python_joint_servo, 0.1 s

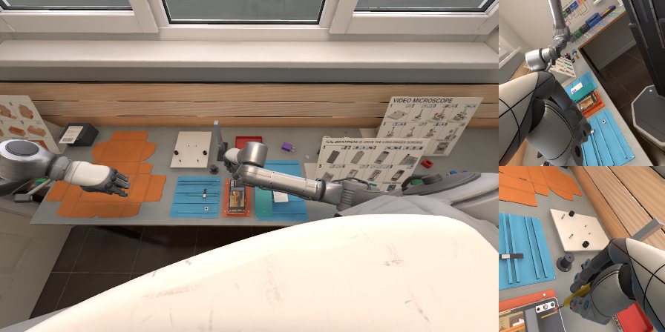R joints 15 27 -52 111 10 -66 37, 506 -73 124, -4 1 -100, 89 46 -3, 4, tips 17 38 134, 26 58 135, 8 59 135, -11 38 70. L joints 53 78 -88 96 -38 57 67, 451 300 273, -6 -16 -98, 31 94 -17, 0, tips 23 -48 87, 19 -52 135, 6 -47 80, -11 -44 71. Torso joints 911. Base. Head -18 60. Camera 118 -19 829, 47 -16 -87, -31 -95 0
right.servo_j([0.262, 0.478, -0.915, 1.936, 0.169, -1.155, 0.643])
right.gripper.move(0.004)
right.move_thumb(0.017, 0.038, 0.134)
right.move_index(0.026, 0.058, 0.135)
right.move_middle(0.008, 0.059, 0.135)
right.move_ring(-0.011, 0.038, 0.070)
left.servo_j([0.923, 1.369, -1.531, 1.671, -0.657, 0.997, 1.166])
left.gripper.move(0.000)
left.move_thumb(0.023, -0.048, 0.087)
left.move_index(0.019, -0.052, 0.135)
left.move_middle(0.006, -0.047, 0.080)
left.move_ring(-0.011, -0.044, 0.071)
torso.move(0.911)
base.move(0.000, 0.000, 0.000)
head.move(-0.315, 1.046)

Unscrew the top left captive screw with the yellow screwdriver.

right.servo_j([0.186, 0.336, -0.867, 1.899, -0.095, -1.310, 0.863])
right.gripper.move(0.000)
right.move_thumb(0.020, 0.055, 0.128)
right.move_index(0.024, 0.050, 0.132)
right.move_middle(0.006, 0.048, 0.130)
left.servo_j([0.924, 1.368, -1.531, 1.670, -0.658, 0.997, 1.168])
left.move_index(0.018, -0.052, 0.135)
head.move(-0.313, 1.046)
